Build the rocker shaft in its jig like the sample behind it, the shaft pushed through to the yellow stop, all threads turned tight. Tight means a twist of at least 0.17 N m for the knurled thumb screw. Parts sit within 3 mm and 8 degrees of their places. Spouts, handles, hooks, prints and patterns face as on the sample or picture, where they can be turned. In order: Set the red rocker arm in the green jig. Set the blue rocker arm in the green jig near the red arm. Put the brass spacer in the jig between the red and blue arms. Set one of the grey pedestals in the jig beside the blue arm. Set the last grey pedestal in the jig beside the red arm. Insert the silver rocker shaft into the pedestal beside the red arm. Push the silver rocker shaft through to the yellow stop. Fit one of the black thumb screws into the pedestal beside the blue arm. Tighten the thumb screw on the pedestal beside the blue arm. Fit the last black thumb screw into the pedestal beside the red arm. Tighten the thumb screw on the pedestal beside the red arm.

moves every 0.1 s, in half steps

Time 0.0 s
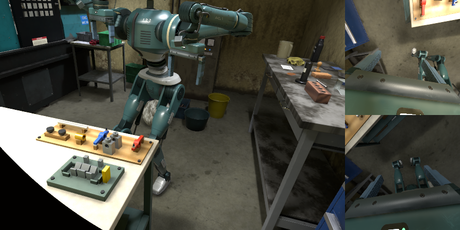C527 R423541506500600500421500561110e370495557 L514557436500600501421500561110e571511484

hold
B503502502
B510506508
B520511516
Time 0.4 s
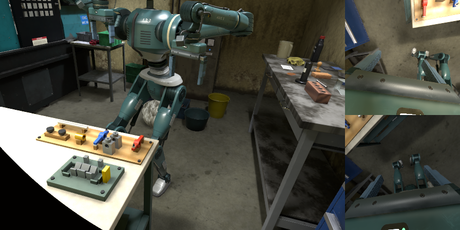C527 R424541502500600500420500560110e370495554 L516557434500600500420500560110e571511483

B530517525
B539523532
B546528537
B552531541
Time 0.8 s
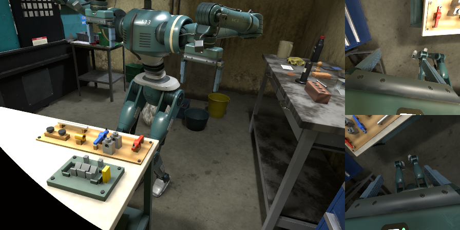C527 R429541478500600500415500552110e370495527 L528557419500600500414500552110e578511474

B556533545
B557535547
B557535547
B555534546
